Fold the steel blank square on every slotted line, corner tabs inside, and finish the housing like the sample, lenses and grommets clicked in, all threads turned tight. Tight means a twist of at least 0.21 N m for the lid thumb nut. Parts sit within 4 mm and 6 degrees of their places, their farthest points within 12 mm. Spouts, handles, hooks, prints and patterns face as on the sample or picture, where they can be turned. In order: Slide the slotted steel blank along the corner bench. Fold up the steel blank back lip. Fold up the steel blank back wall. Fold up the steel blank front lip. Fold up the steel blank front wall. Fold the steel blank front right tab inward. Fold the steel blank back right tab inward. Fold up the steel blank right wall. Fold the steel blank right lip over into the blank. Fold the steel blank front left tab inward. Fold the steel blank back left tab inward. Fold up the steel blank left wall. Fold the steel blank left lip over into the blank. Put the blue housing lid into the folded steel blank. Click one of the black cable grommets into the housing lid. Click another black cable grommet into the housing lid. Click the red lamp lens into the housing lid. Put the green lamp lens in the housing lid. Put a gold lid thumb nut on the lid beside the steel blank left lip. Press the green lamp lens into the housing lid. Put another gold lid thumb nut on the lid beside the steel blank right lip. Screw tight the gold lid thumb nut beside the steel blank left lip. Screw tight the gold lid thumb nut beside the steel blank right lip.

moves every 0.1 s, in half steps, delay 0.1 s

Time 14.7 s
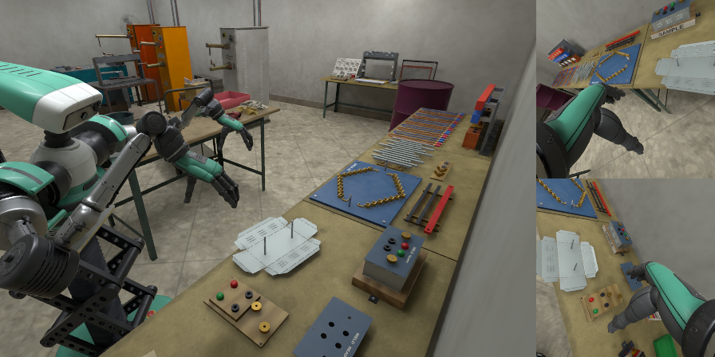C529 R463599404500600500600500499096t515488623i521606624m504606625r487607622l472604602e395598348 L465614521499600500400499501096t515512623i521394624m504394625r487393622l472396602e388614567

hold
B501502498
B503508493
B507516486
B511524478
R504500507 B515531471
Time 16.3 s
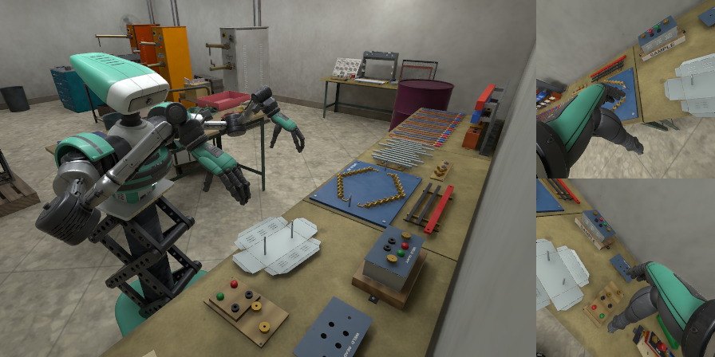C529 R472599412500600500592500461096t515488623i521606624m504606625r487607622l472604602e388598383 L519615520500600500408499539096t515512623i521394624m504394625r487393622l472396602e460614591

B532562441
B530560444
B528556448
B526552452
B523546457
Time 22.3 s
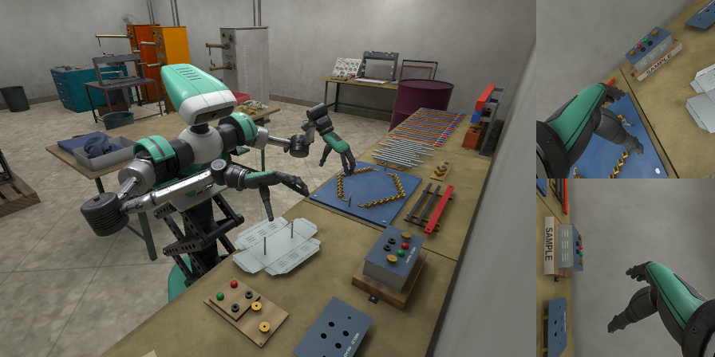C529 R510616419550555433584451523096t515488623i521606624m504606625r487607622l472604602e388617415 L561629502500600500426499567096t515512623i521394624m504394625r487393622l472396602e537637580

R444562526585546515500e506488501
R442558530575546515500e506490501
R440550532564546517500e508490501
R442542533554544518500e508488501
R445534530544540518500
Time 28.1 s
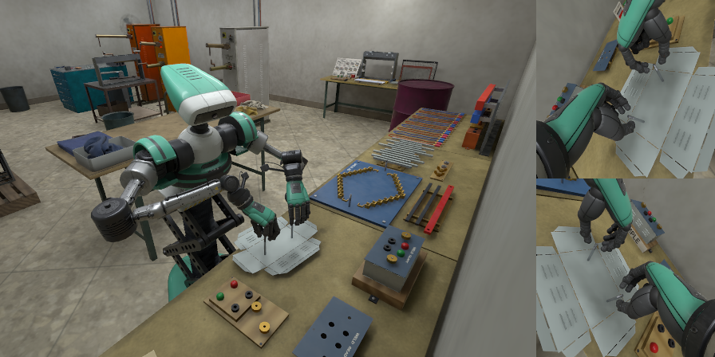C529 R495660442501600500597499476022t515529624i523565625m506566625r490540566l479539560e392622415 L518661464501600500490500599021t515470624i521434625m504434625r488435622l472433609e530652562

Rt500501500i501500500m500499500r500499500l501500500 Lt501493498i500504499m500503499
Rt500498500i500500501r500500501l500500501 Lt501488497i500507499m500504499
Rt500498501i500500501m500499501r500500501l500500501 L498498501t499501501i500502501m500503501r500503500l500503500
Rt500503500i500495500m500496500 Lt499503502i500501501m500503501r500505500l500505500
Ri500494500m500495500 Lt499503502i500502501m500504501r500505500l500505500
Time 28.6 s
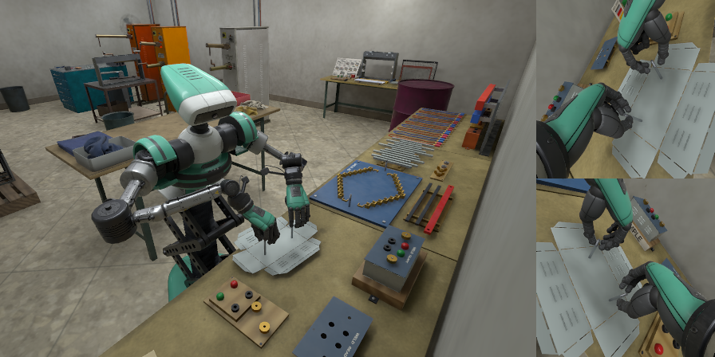C529 R495663442501600500597499476019t515531624i524564626m506564625r490540566l479539560e392623415 L518663464501600500490500599009t516462622i521439625m504438625r488435622l472434609e530653563

Rt500504500i500495500m500495500 Lt500499501i500504500m500505500r500505500l500505500
Rt500503501i500494500m500495500 Lt500497500i500505500m500505500r500505500l500505500
Ri500494500m500495500 Lt500496500i500505500m500506500r500505500l500505500
Rt500504500i500494500m500495500 Lt500496500i500505500m500505500r500505500l500505500
Rt500506500i500495500m500495500 Lt500496500i500505500m500505500r500505500l500505500
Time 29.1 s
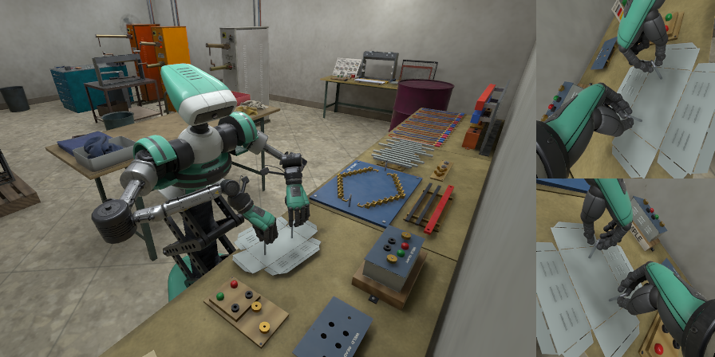C529 R495663442501600500597499476005t515536625i524555626m506556625r490540566l479539560e392623415 L518663464500600500490500599004t515463624i521444625m504445626r488444622l472442609e530653563

Rt500506500m500496500 Lt500496500i500502500
Rt500504499i499498499m500499499 Lt500498500i500502500m500501500r500503500l500503500
Rt500508497i499496498m500498498r500500498l500500498 Lt500496498i500503498m500501499r500505500l500505500
R506500501500498500500t501512494i498495497m500496497r500500497l501500497 L506500501500498500500t501493497i500505498m500502498
R516500500500496500500t501510496i499496498r500500497 L511500501500496500500t501494498
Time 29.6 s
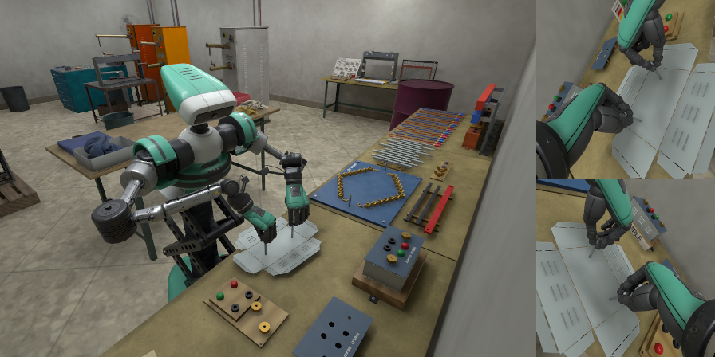C529 R495663442501600500597499476000t515540625i523550625m506552625r490540566l479539559e392623415 L518663464501600500490500599000t515460624i521448626m504449626r487450622l472449609e530653563

R527498501500492500500t501509496r500500497l501501497 L519498505498492501500t500494498
R538498502500490500500t501510496i499497499r500500497 L528498508498490501500t500494498
R547498500500488500500r500500497l500500498 L533498509500488500500t501492497i499503499m501502499
R551496502500486500500i499496498m500497498r500500497l500500498 L538498508500486500500t501491497
R550496500502486499500l500500498 L535498507500486500500t501490496i499504498m501503499
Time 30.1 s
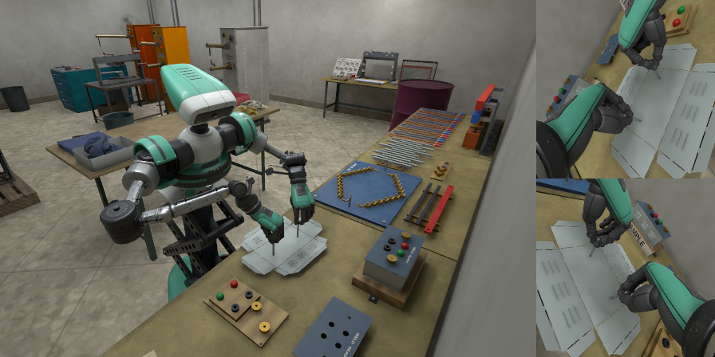C529 R502664442500600500599500483000t514543623i523548624m506549623r490540561l479540555e399624416 L524663466500600500483500598000t515458623i521450625m504449625r488453622l472451609e530653565

R545496501500488497500m500497499r500501497l500501498 L532498507500488500500t501489496i500505498
R534496503499490498500i499497499l500501498 L522498505500492500500i500505498
R522496505 L514498504500494500500m500504498
Rr499501499l500501499 L506498501
R505496503500498497500 Lt502489496
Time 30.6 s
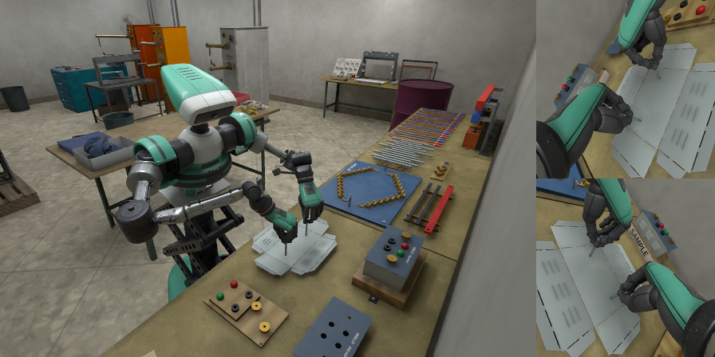C529 R512664441500600500600500492000t514544623i523547624m506549623r491541557l479541552e407625417 L532663467500600501473499596000t515458623i521450625m504450625r488453622l472451609e531652567

Rt502504498i500501500m500502500r500500501l500500501 Lt501494498i499501499m500499500r500496500l500496500
Rt501494500i501509501m500509501r500499506l501497503 Lt501504500i500493500m500492500r499488501l499488501
R500498503500500500500t501488502i502515502m501514502r500499505l501498507 Lt500511501i500487501m500487501r500482501l500486500
R500498503t500487502i501515501m500514502 Lt500513501i500487501m500488501r500488500
Ri500510500m500510501r500500502l500500504 Lt500509501l500493499
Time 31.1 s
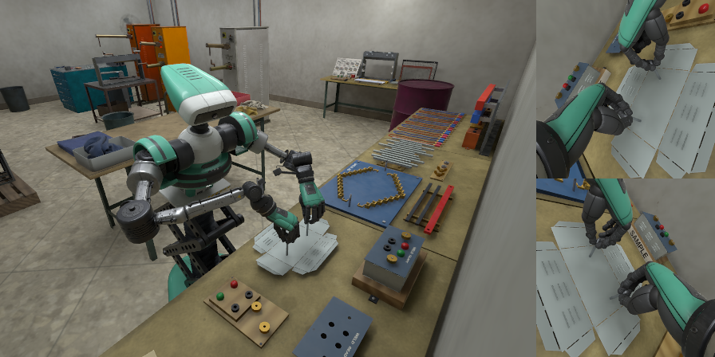C529 R512663441501600500600499493003t515538623i524556625m506556624r490540561l479539555e408625417 L532663467500600501473499596004t515462624i521444625m504443625r487442623l471441610e531652567

Rt500497500i500503500m499503500r500500502 Lt500503500i500498500m500498500r500499499l501496500
Rm500499500r500500502l500500501
R500496500t500497500i500502500m500501500r500500502 L500496500t500502500i500498500m500498500r500498500l501497500
R500476500t500495500i500504500m500504500r500500502 L498476501t500505500i500495500m500495500r500495500l500495500
R498454501r500500502 L498454501m500496500
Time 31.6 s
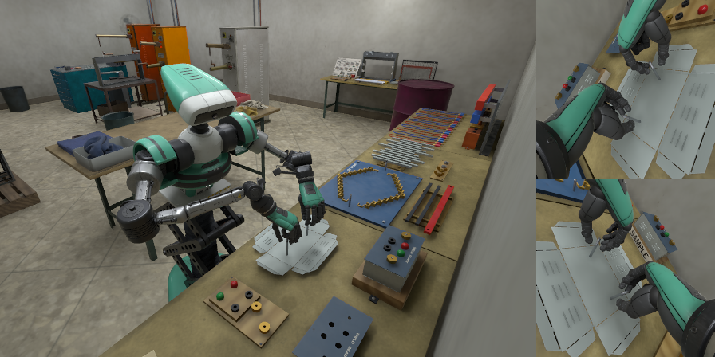C529 R512663441500600500600500493020t515530624i524565625m506564625r490540564l479539559e408625417 L532663467500600501473499596019t515470624i521436625m504436626r487436622l473434609e531652566

R498444501e503472497 L498444501
R498452501 L500450500
R500470500 L500470500
hold
R500498500
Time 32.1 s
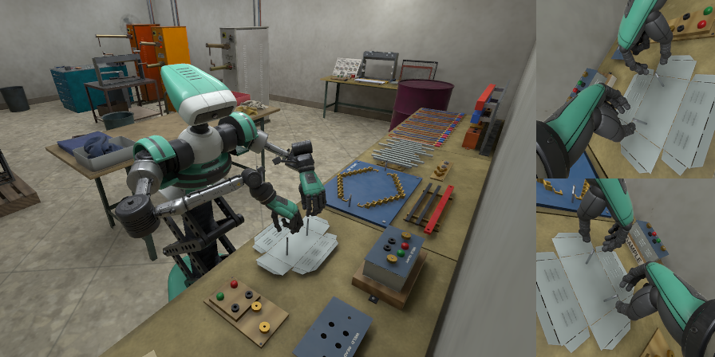C529 R512652441501600500600500493028t515526624i524568625m506569625r490540566l479539559e409620417 L532652467500600500473500596028t515474624i521432625m504432626r487431622l472429609e533647562

hold
Li500499500
Lt515495500i501489501m500495501r500499500
Lt540476492i502464498m500472504r499488502l499496500
Lt549456477i504445486m500441496r498467501l495484498
L500498500t534443462i505442473m500430479r496442488l490462488
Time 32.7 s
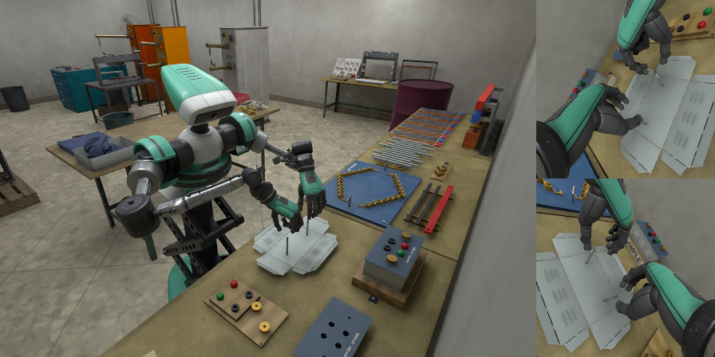C529 R512652441500600500600500493028t515526624i524568625m506569625r490540566l479539559e409620417 L532652467500600501473499596037t545461621i522406626m504412630r487423623l472426609e533647562

Lt500443456i503467479m501453478r497445480l490459481
Lt488464472i501486488l494472483
Lt490487491i500495494m500492492r499487490l498488490
Lt497502503i497506506m500503502r500495495l499494494
Lt497514510i491537524m499540519r501521512l500505504
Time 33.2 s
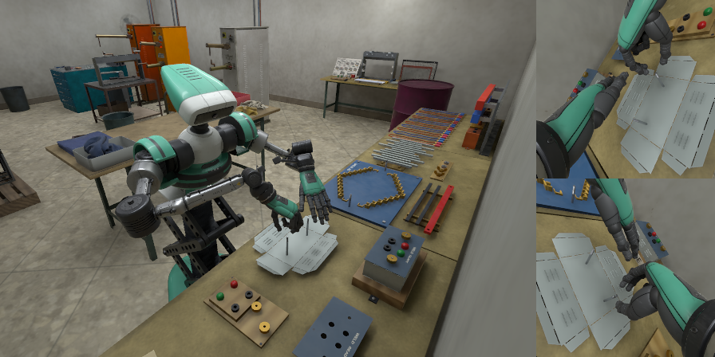C529 R512652441500600500600500493028t515526624i524568625m506569625r490540566l479539559e409620417 L532652467500600501473499596029t560399576i526360600m504351606r483361604l461381590e533647562

Lt489527512i491570527m500588505r504570513l505538516
Lt477539506i495575514m502592467r506594478l513573499
Lt469542495i500554500m503556449r506569452l515568469
Lt478529493i501525496r502526454l505538460
Lt487515496r501503479l505508473
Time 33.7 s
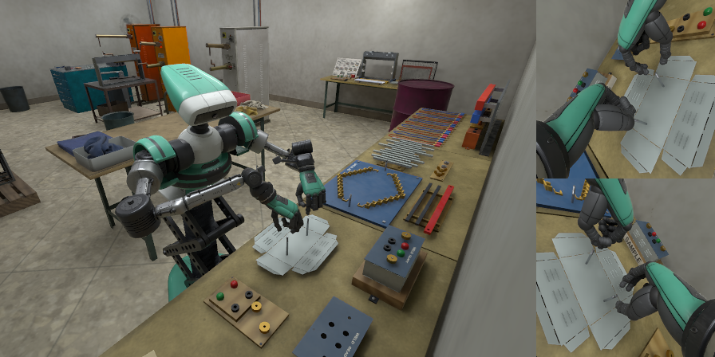C529 R512652441500600500600500493028t515526624i524568625m506569625r490540566l479539559e409620417 L532652467500600501473499596000t531445585i517446626m506456580r490459579l473459578e533647562

Lt495504498i500503499r500500493l503500490
R502498499 Lt497503498i500502499l501500496
R515498493504508505500 L496500495495494497500i500502500l501500498
R530496486506518510500 L494502492489488493500
R545496478509526514500 L490504488484482490500
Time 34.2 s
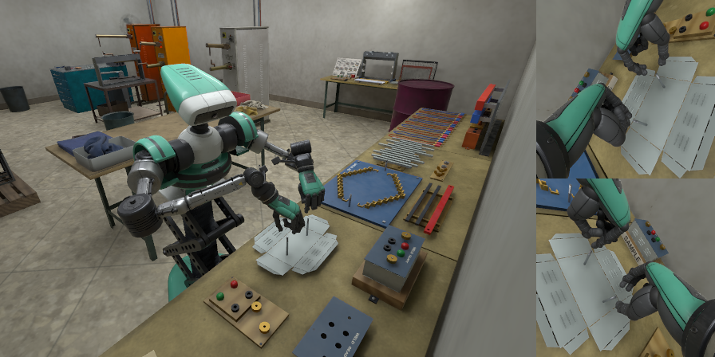C529 R514652440498600502599502489028t515526624i524568625m506569625r490540566l479539559e410620417 L531652467502600498470502595000t522455581i517452624m506456575r490460567l478461560e533648562

R555494472508530516500 L490506485480478488500
R559496471510534518500 L486506483478476487500
R561494470510534518500 L486506483477474485500e491516505
R560496468511534517500 L485506482477476485500
R560496468510534515500 L486506483478476487500
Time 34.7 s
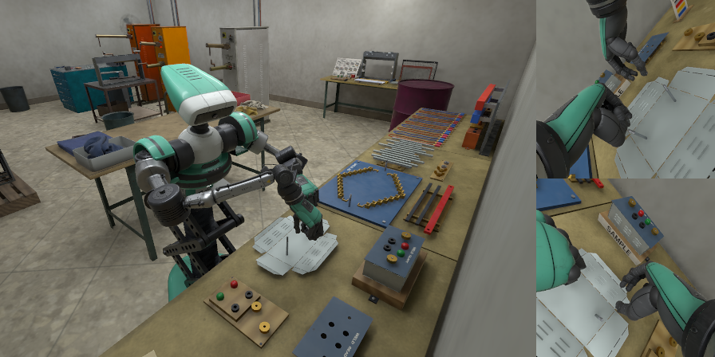C529 R528651433485598514591520463028t515526624i524568625m506569625r490540566l479539559e429616424 L529653462515597481453524585000t521456580i517452624m506456575r490460566l478461560e530652564

R558506473508532516500 L486508483478476487500
R555516475507530515500 L486510483478476487500
R542550488505522512500 L486522480478476487500
R527584501501512504500 L485538479478478487500
R515592506 L485564482487484490500
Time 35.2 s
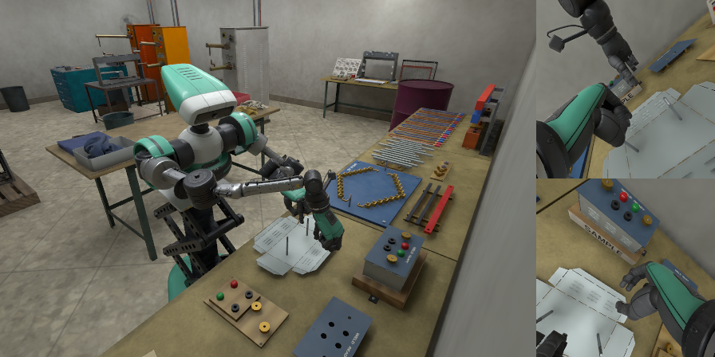C529 R541657428477594527576534445028t515526624i524568625m506569625r490540566l479539559e449613440 L526657456531589468440545566000t521456580i517452624m506456575r490460566l478461560e526659562

R507576505e504530505 L487584485e478530511
R504544505500500500500 L491582489499498498500e483520514
L493566495499500498500
L496538498
R500498500 L499516498
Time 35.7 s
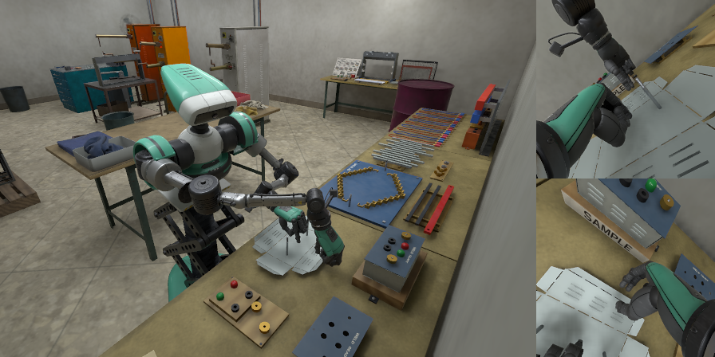C529 R543671430477594527575535444028t515526624i524568625m506569625r490540566l479539559e451619443 L523675453536587465438550561000t521456580i517452624m506456575r490460566l478461560e520666564

hold
hold
hold
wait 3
R497514500 L500508500
R494528502 L500518500
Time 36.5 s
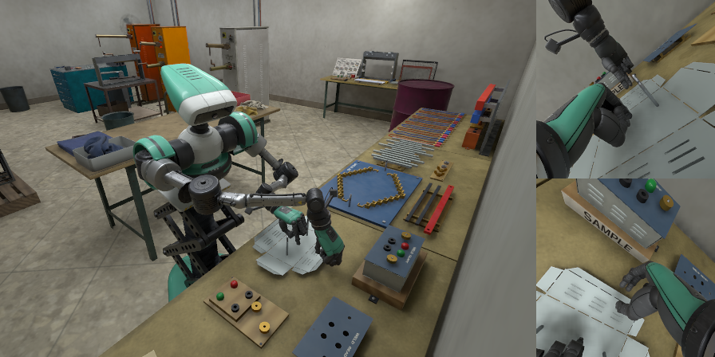C529 R543671429477594527575534444028t515526624i524568625m506569625r490540566l479539559e451619443 L523676453536587465438550561000t521456580i517452624m506456575r490460566l478461560e519666564

R490528506 L500524500
R485516510 L500522500i500502500
R482504513 L500528500
R482498513 L502534499i500501500
R486492512 L502534499
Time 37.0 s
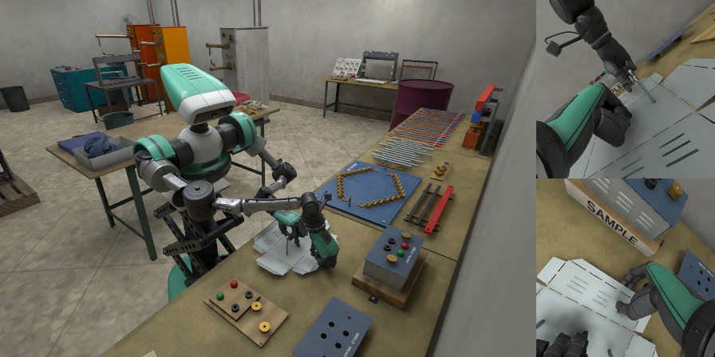C529 R539675432478594526575534444030t515526624i524571626m506570625r490540566l479539559e447623439 L523679453537586463439552560000t521456580i517451625m506456575r490460566l478461560e518667565

R489486509i499495499
R495486507i498490499m500495499 Li501503499
Ri498487498m500492498 Li501504499
R500494503i498484498m500490498
Ri498483497m500489497 Li501505498
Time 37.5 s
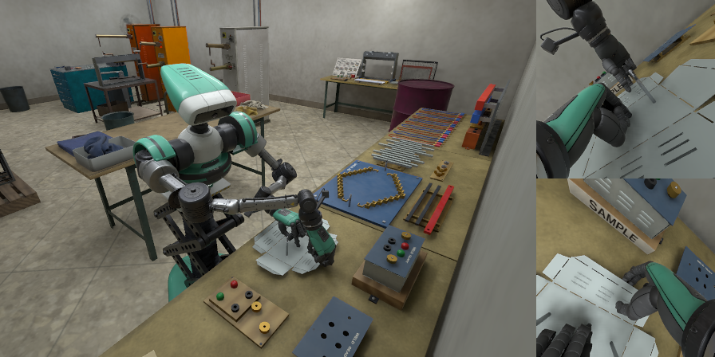C529 R537674433477594527575534443036t515525624i524578626m506574627r490540566l479539559e445622436 L523679453537585463439552560000t521456580i517450625m506456575r490460566l478461560e518668565

Ri498482497m500489497
Ri498482496
Ri499483496m499491497
Ri499484496
hold
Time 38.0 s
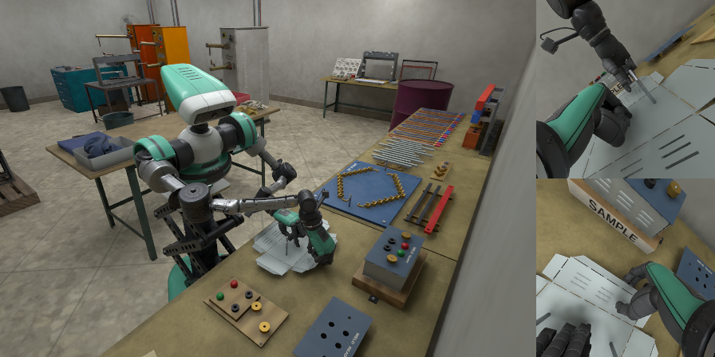C529 R537674433477594527575534443028t515525624i524569625m506567625r490540566l479539559e444622436 L523679453537585463439552560000t521456580i517452624m506456575r490460566l478461560e518668565

Ri499487497m500495498
Rm500496498
Rm500497498
R504494505i499495499m500499500
R515496511497500500500t500501500i499496499m500500501 Li500502499
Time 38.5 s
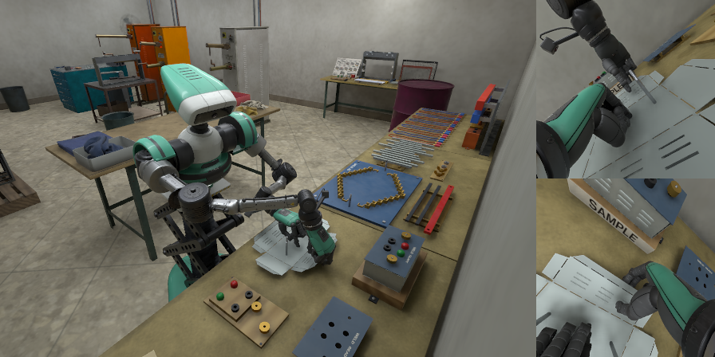C529 R537674433477594527575535443025t515526624i524566625m506565624r490540566l479539559e444622436 L523679453537585463439552560000t521456580i517452624m506456575r490460566l478461560e518668565

R528496518496500501500 L503530500
R536498522494500502500i499496499m501500500 L503518500
R539500519495500504500i499496500m500501500 L502502499
R538500518495500504500i500498500m500502500 L502486499504502502500i500502499e509490492
R533500517495500504500i501502501 L500474500e512488493
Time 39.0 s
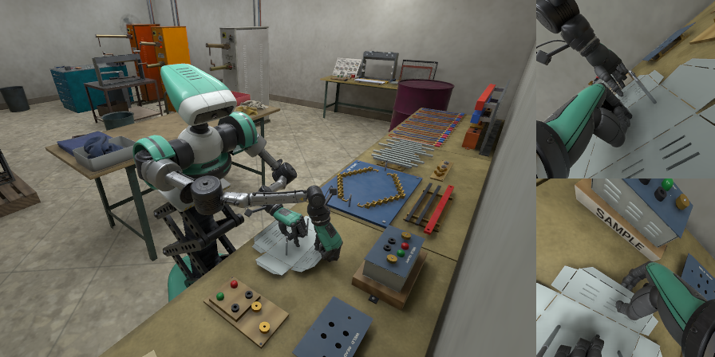C529 R544674437475594524574535442023t515527624i523563625m506566625r490540566l479539559e452621444 L523678453536586465438550561000t521456580i517453624m506456575r490460566l478461560e518668565

R519500510496500501500i501504501 L498478501i500501500
R507500505 L497490500
Ri500503500 Li500499501
Rt500502500i500497500m500498500 Li499497501
R500500500t500505500i500495500m500496500
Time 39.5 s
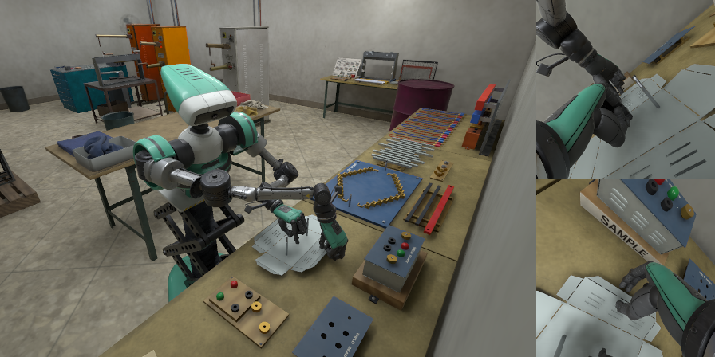C529 R548674439474594522573534441026t515527624i524567625m506567625r490540566l479539559e458620453 L523675453536587465439550562000t521456580i518454624m506456575r490460566l478461560e520666564

Ri500495500m500496500
Rt500504500i500494500m500495500 Li500499500
Rt500503500i500494500m500495500
Rt500503500i500494500m500495500
Rt499504500i500494500m500495500
